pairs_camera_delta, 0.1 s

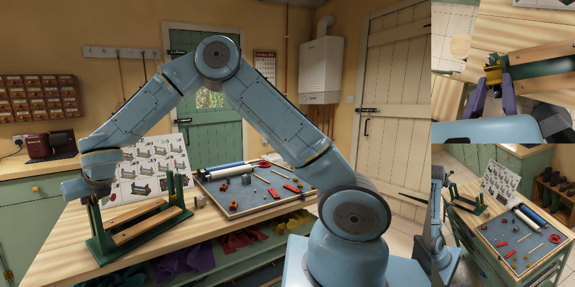R -338 149 573, -42 68 61, 69 -19 69, 27. Base. Camera 1291, -6 -98 -21

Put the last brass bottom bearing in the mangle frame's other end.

position x=+0 y=+4 z=+1 rotation rx=+0.0 ry=+0.0 rz=+0.1 grip=-27 | base forward=+0 left=+0 turn_left=+0.0
